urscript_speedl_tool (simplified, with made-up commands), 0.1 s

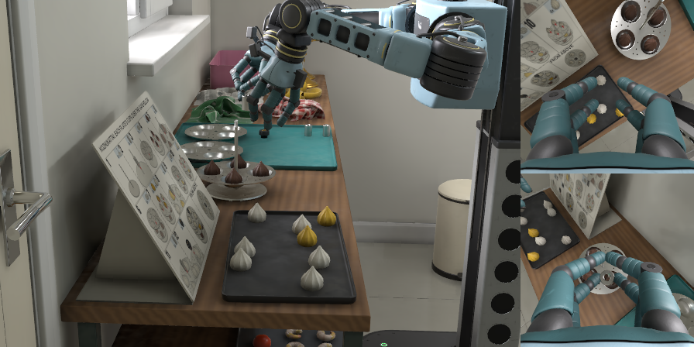R -33 339 1708, -44 68 -58, -79 0 61, 0, tips 18 -9 128, 19 5 126, -19 16 130, -19 -16 131. L 20 344 1472, -27 94 20, 62 1 79, 26, tips 19 21 131, 19 -21 131, -19 -21 131, -19 21 131. Base. Camera 564, 0 30 95, 100 -1 0

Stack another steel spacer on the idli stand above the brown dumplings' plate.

right: speedl(in_tool([0.067, -0.028, 0.084, 0.00, 0.00, 0.00]), a=5)
right: rq_move(255)
right: set_thumb([0.000, 0.000, 0.000])
right: set_index([0.000, 0.000, 0.000])
right: set_middle([0.000, 0.000, 0.000])
right: set_ring([0.000, 0.000, 0.000])
left: speedl(in_tool([0.000, 0.000, 0.000, 0.00, 0.00, 0.00]), a=5)
left: rq_move(195)
left: set_thumb([0.000, 0.000, 0.000])
left: set_index([0.000, 0.000, 0.000])
left: set_middle([0.000, 0.000, 0.000])
left: set_ring([0.000, 0.000, 0.000])
set_base([0.000, 0.000, 0.00])
